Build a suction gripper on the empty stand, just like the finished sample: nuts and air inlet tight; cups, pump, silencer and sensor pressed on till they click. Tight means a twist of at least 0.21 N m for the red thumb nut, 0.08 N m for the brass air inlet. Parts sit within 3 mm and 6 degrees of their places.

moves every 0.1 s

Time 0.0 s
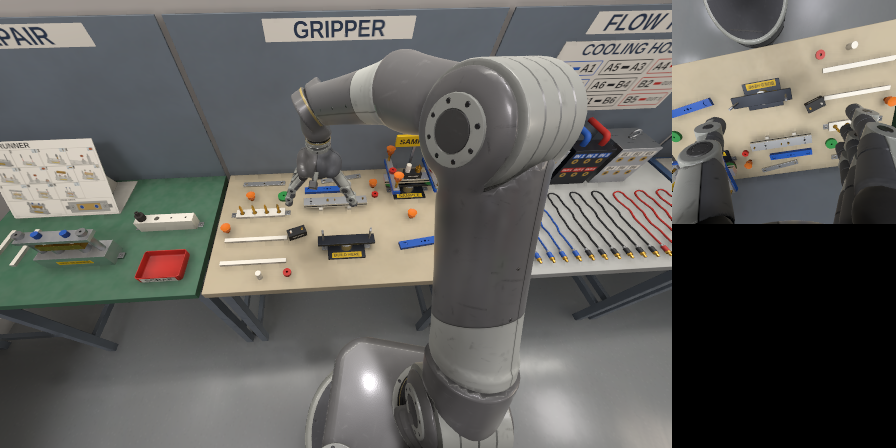C554 R488644380500600500401500517152t500408676i530590678m500590678r470590678e534535302

Rt500501500i500499500m500499500r500499500
R503496501t500509500i500491500m500491500r500491500
R508491503t500512500i500488500m500488500r500488500
R522490506500499500500t500511499i500489499m500489499r500489499
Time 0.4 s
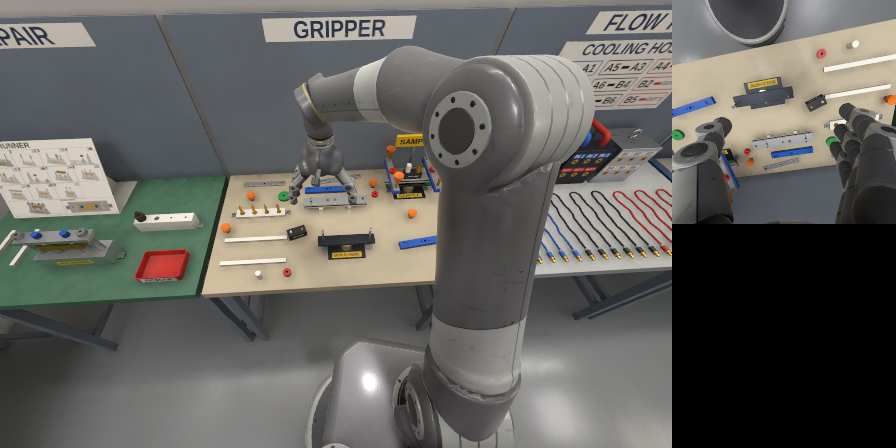C554 R491642381500600500401500516139t500417677i530580679m500580679r470580679e534534301

R537493511t500508499i500490499m500490499r500490499
R549497515500498500500t500507500i500489500m500489500r500489500
R556500517500498500500t500506500i500488500m500488500r500488500
R558502517500498500500t500507500i500488500m500488500r500488500
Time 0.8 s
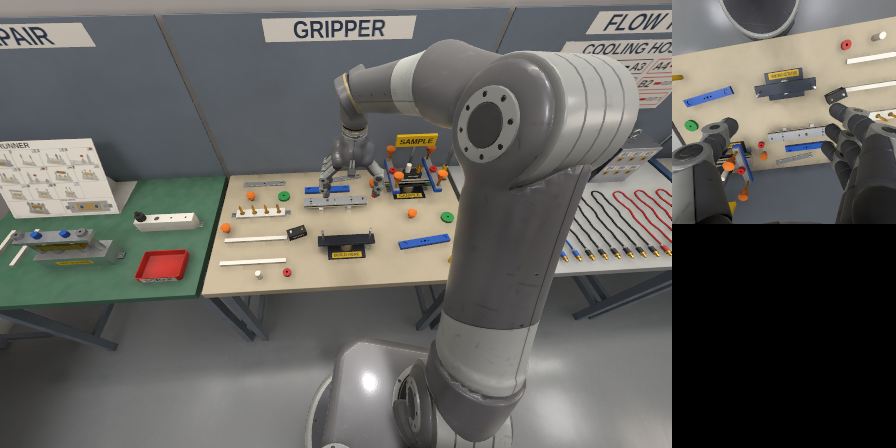C554 R510641387500600500401500514120t500425676i530568678m500568678r470568678e541534301

R557503518500498500500t500507499i500488500m500488500r500488500
R557505518500498500500t500508499i500488500m500488500r500488500
R558506517500497500500t500509499i500488500m500488500r500488500
R558507517500497499500t500510500i500488500m500488500r500488500
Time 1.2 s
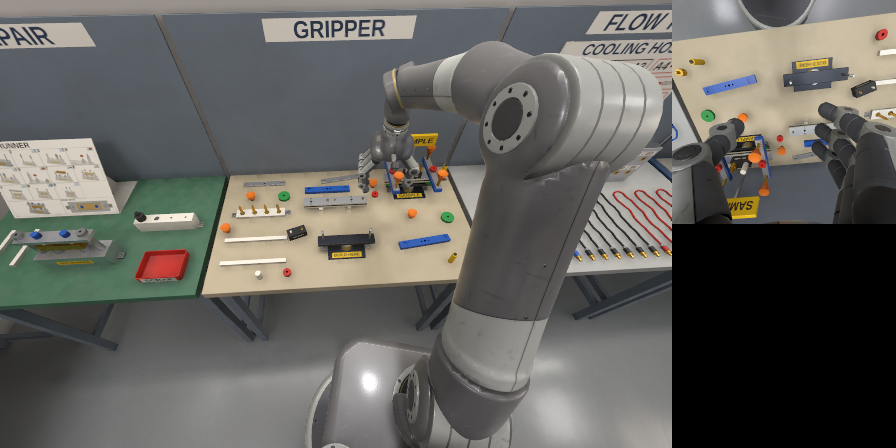C554 R535643394499600500400499510097t500433676i530553678m500553678r470553678e549536304

R557509517500498499500t500510500i500495500m500495500r500495500
R556511517500498500500t500511500i500495500m500495500r500495500
R557513517500497500500t500511500i500496500m500496500r500496500
R556515517501497499500t500511500
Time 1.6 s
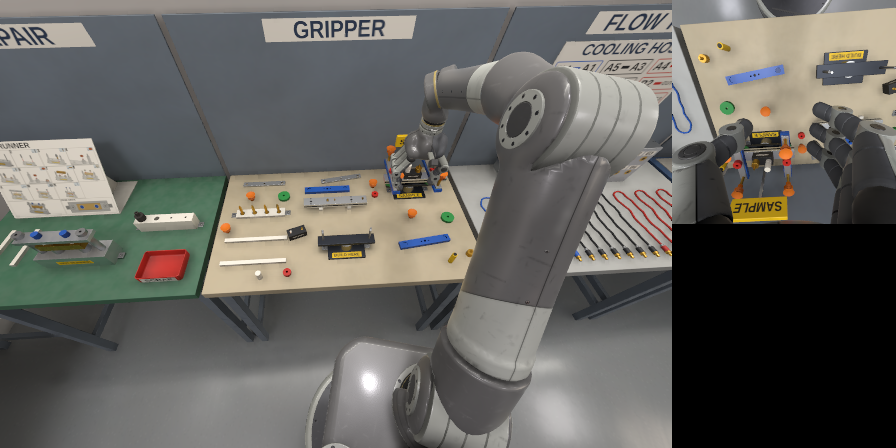C554 R563648403499600499400499505075t500446676i530545678m500545678r470545678e559542311

R555518517501497499500t500503500
R553522516t500513499i500492499m500492499r500492499
R552525516501498500500t500502500i500499500m500499500r500499500
R550529515501497500500t500514498i500494499m500494499r500494499
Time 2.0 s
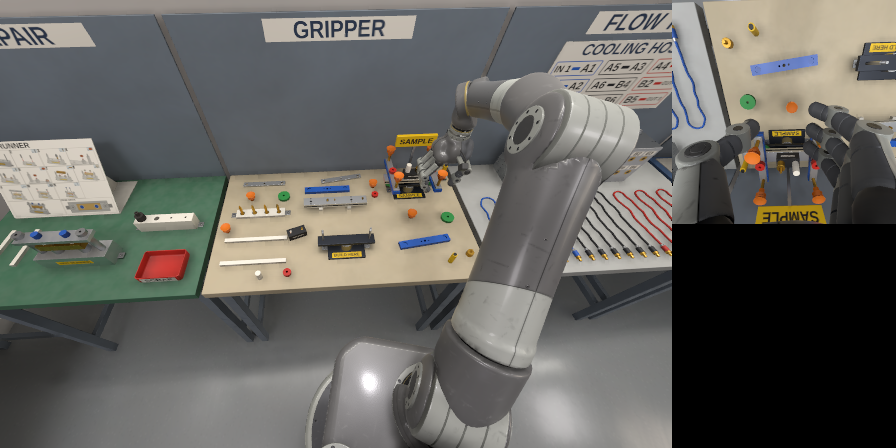C554 R587658410499600500400499501063t500455675i530541678m500541678r470541678e569552319

R548533514501497499500t500499500i500503500m500503500r500503500
R544538513501497499500
R539543513t500496501i500504501m500504501r500504501
R533548511501498500500
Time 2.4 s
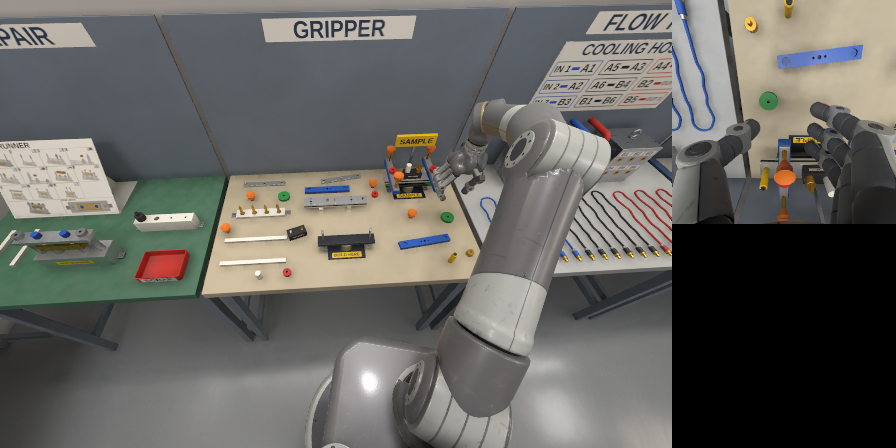C554 R605676416499600499400499498065t500455676i530543678m500543678r470543678e579567327

R527553509501497499500
R519554506501498499500
R511554504501498499500
R505545502
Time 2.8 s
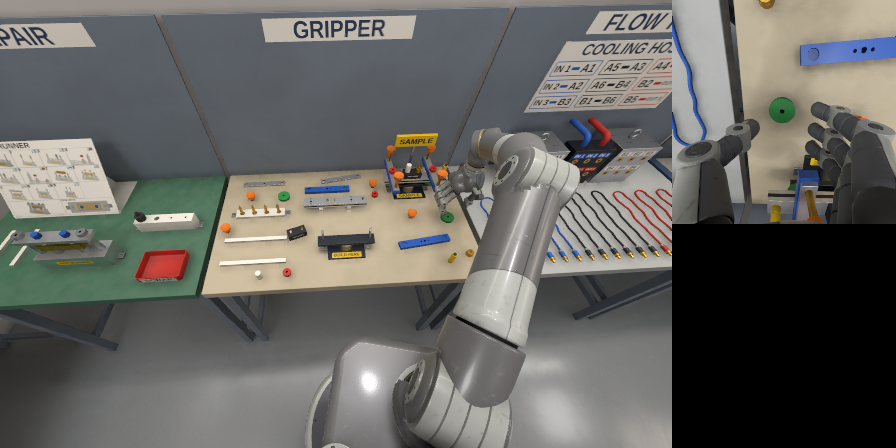C554 R613699418500600499400500494066t500454676i530544678m500544678r470544678e585584334

R502533501
R500517501
R499507500
hold
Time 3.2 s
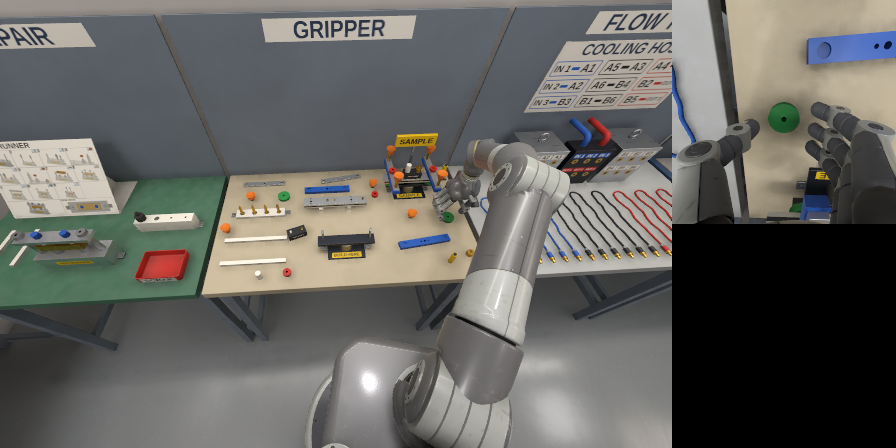C554 R614706418500600500400500494066t500454676i530544678m500544678r470544678e586590335

hold
R499500501
R499505501
R499510500
R500513500
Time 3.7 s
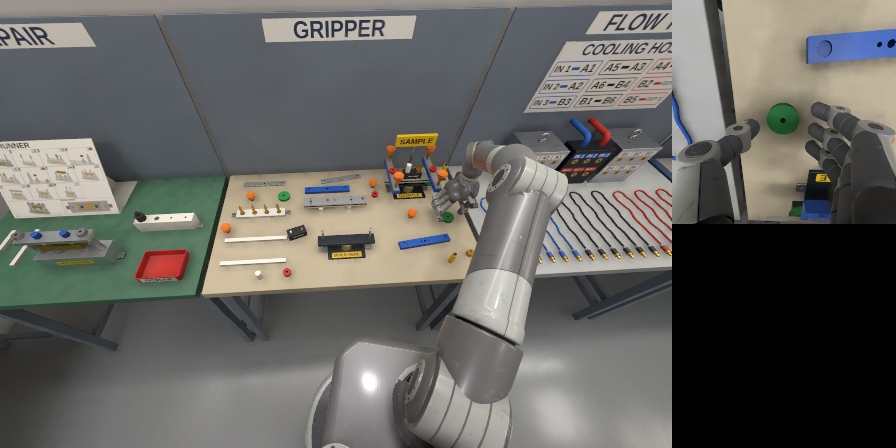C554 R613707418500600500400500494066t500454676i530544678m500544678r470544678e587591336

R500512500
R500510500
R499508500
R500505500
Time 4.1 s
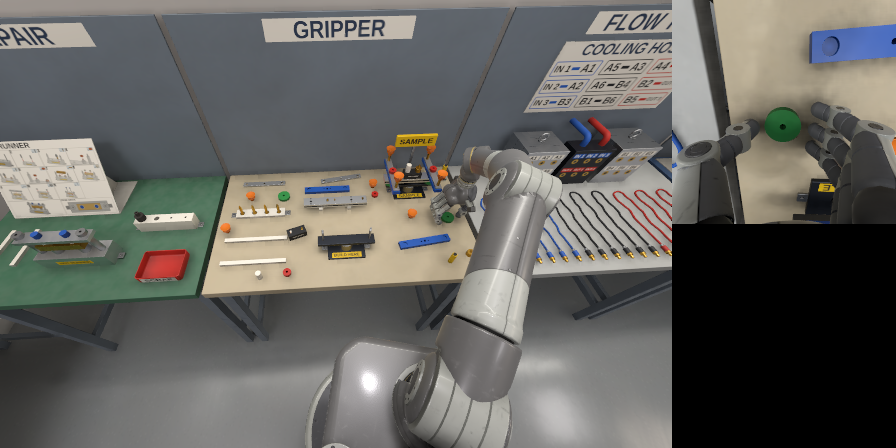C554 R613713418500600500400500494066t500454676i530544678m500544678r470544678e587595337

hold
hold
hold
Rt500508500i500491500m500491500r500491500
Rt500512500i500488500m500488500r500488500
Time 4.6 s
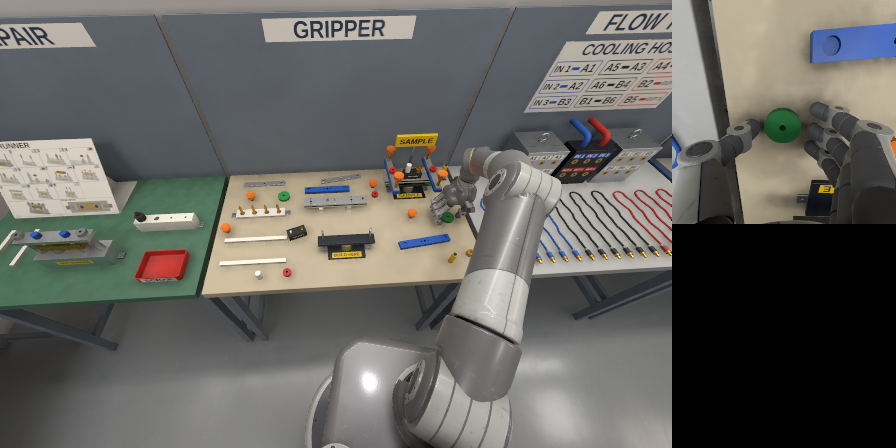C554 R613713418500600500400500494063t500456676i530542678m500542678r470542678e587595337

Rt500512500i500488500m500488500r500488500
Rt500504500i500499500m500499500r500499500
Rt500504499i500498499m500498499r500498499
Rt500507498i500497499m500495499r500497499
Rt500511497i500493498m500492498r500493498
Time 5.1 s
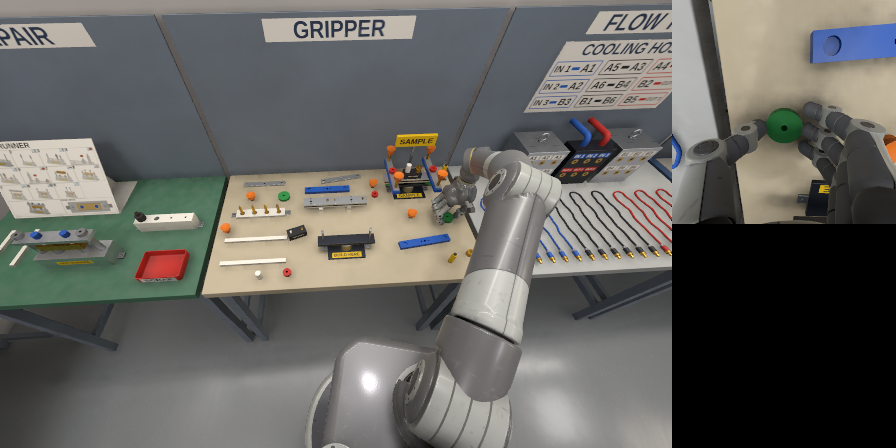C554 R614713418500600500400500494046t500465676i530533678m500534678r470533678e587595337

Ri500495499r500495499
R499497500t500510498i500495499m500490498r500495499
R499490500i500497500m500489498r500497500
R499479500500502500500m500488498
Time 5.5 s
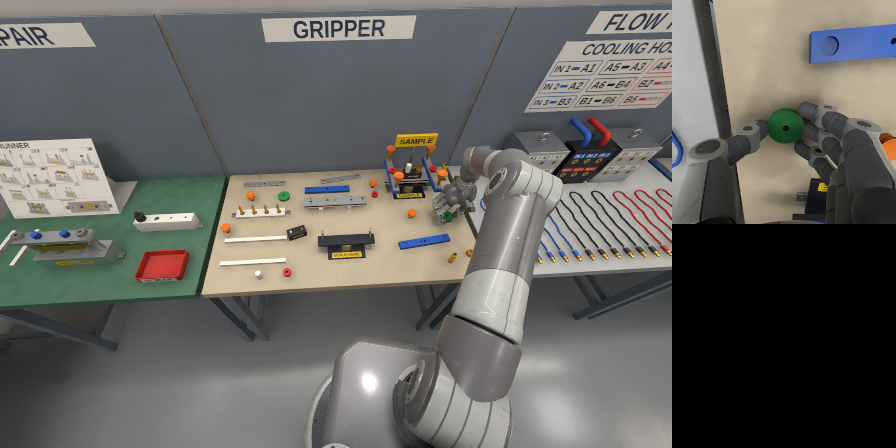C554 R613712418500600500400500494044t500468675i530527677m500535678r470527677e587593336

R497469498500506501500i500498500m500487498r500498500
R489461495500512501500t500509498m500486497
R477455491500518501500
R465457487500522501500
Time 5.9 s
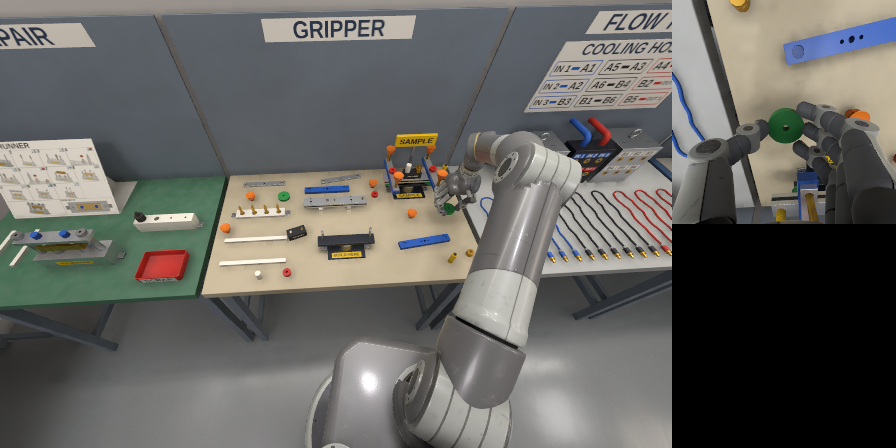C554 R610698417500600501400499507044t500468675i530525677m500535679r470525677e583579332

R456464482499525501500
R450472480499528501500
R446478479499530501500
R444483478499530501500
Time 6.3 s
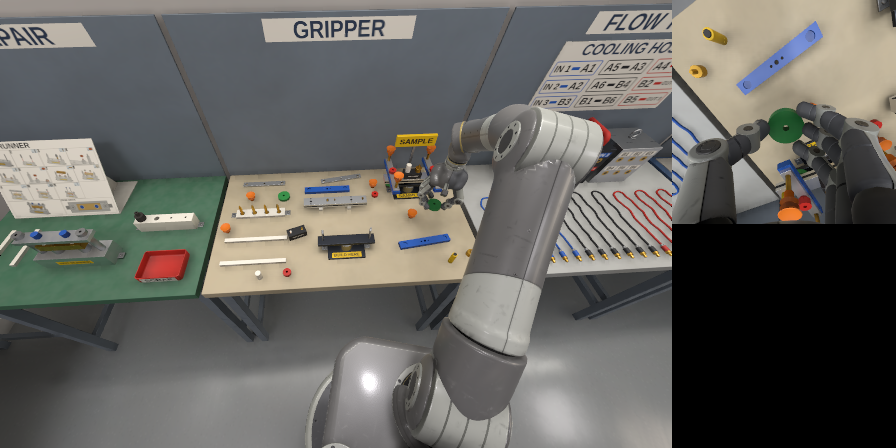C554 R590683409499600502411498546044t500468675i530524677m500535679r470524677e570560325

R443488478499530501500
R443491478500531501500
R443493477500530501500
R443495477500529501500
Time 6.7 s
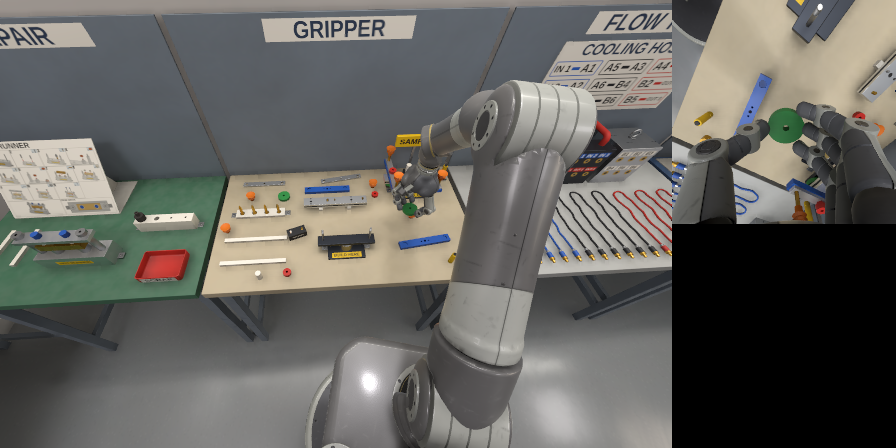C554 R565678399499600503441497581044t500468675i530524677m500535679r470524677e554548319

R442497478500528501500
R444499479500525501500
R447501479500522500500
R458505483499518500500
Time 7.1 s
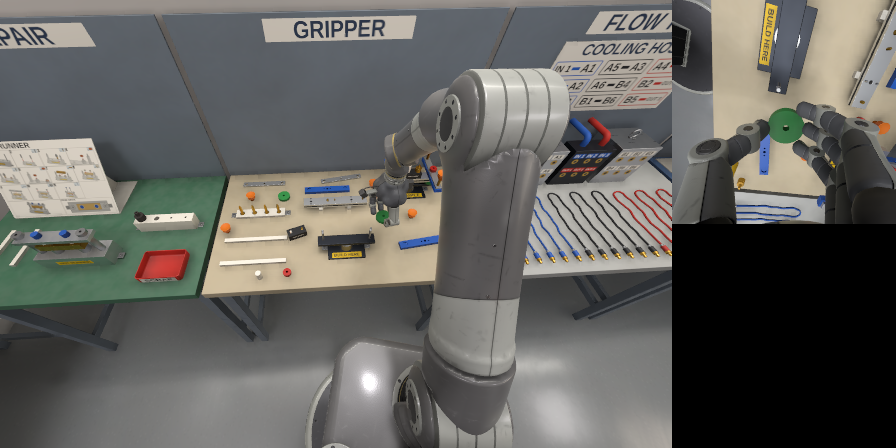C554 R537677389500600504482496598044t500468675i530524677m500535679r470524677e540542313

R473511489499512501500
R487514495500506501500
R496510498
R499505499
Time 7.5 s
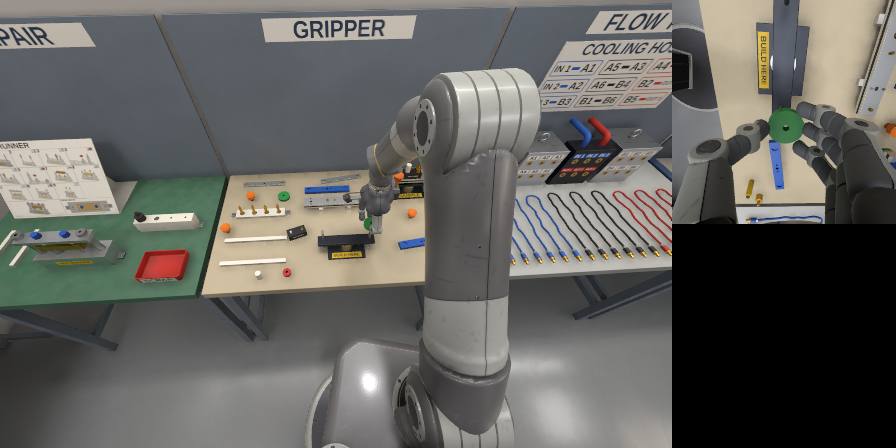C554 R529682386500600504494496600044t500468675i530524677m500535679r470524677e535543314

R500502500
hold
hold
hold
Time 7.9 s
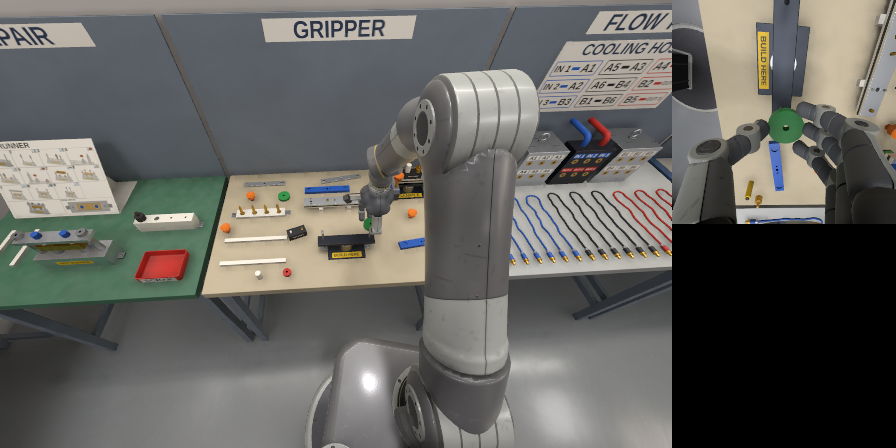C554 R529683386499600504493496600044t500468675i530524677m500535679r470524677e535543314

R501501497
R501502496
R501504497
R500506499
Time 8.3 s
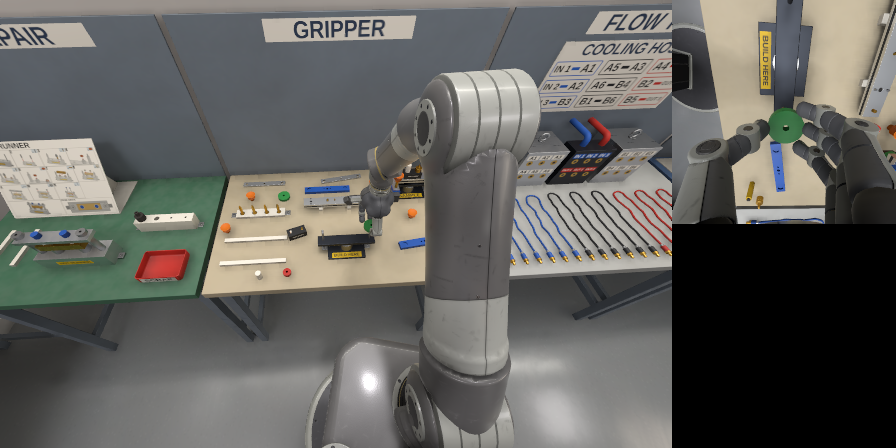C554 R530684385499600504493496600044t500468675i530524677m500535679r470524677e535543314

R500505500
R500502500
hold
hold
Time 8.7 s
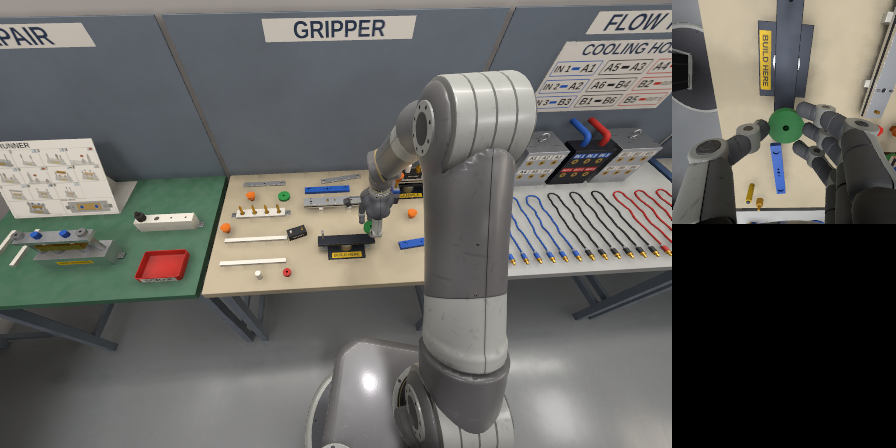C554 R530685385499600504493496600044t500468675i530524677m500535679r470524677e535543315

R500503500
R500506500
R500508500
R501508500
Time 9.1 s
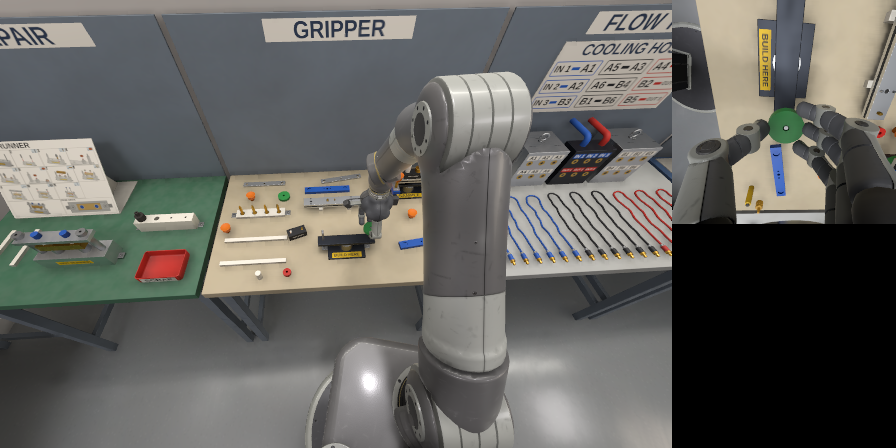C554 R530687384499600504493496600044t500468675i530524677m500535679r470524677e535545316

R501505500
hold
hold
R499509500i500499500m500485497r500499500
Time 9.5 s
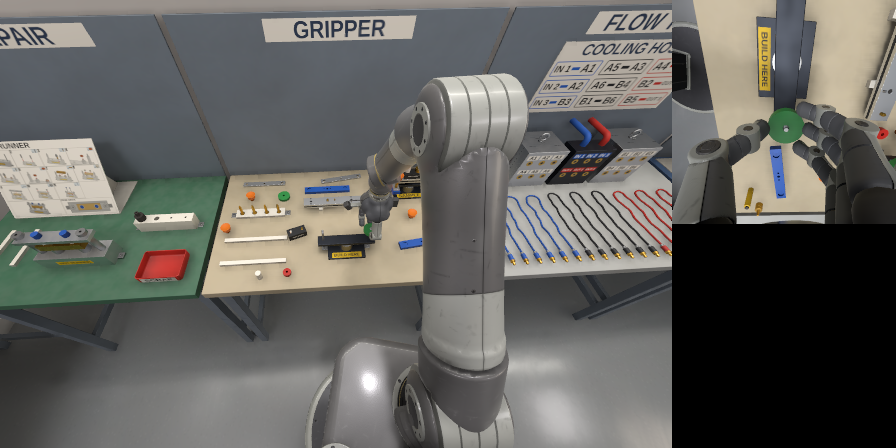C554 R530689385499600504493496600044t500468675i530524677m500535679r470524677e535545317

R500518500
R500522500
R500521500
R500516499
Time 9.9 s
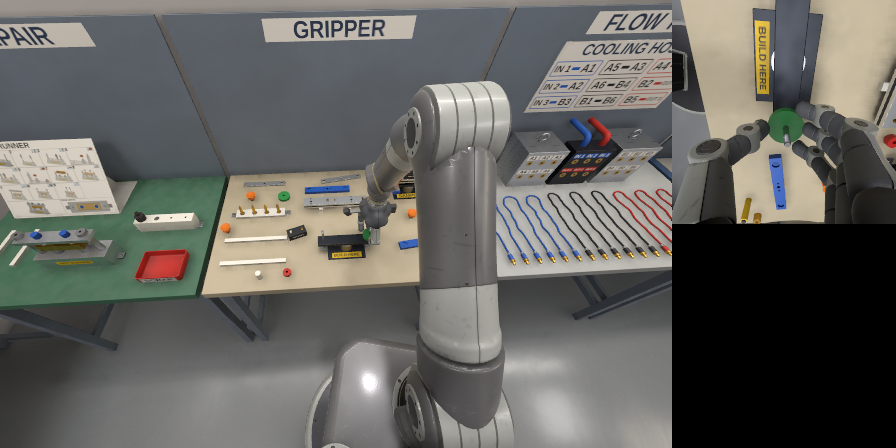C554 R530697384499600504493496600043t500468675i530524676m500535679r470523676e535550322

R500510500
R500504500
hold
hold
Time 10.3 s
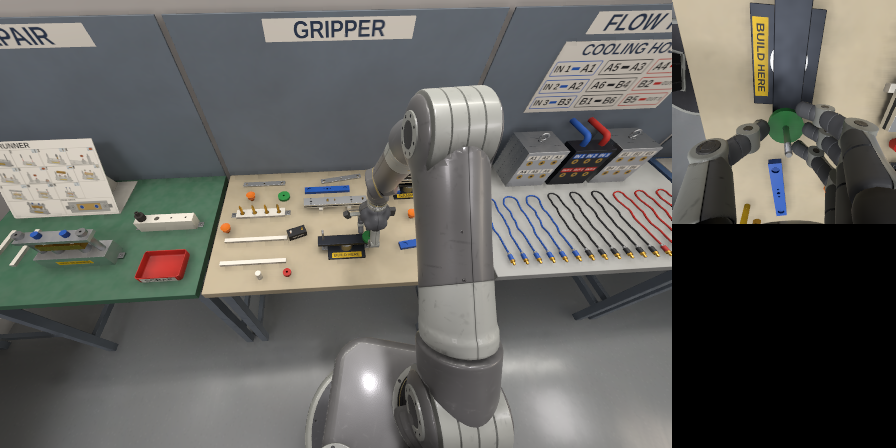C554 R530700385499600504493496600043t500468675i530523676m500535679r470523676e535551323

Rt500505499m500492498
Rt500500499m500499500
Rt500498500i500502500m500501500r500502500
Rt500497500i500503500m500503500r500503500
Rt500496500i500505500m500504500r500505500
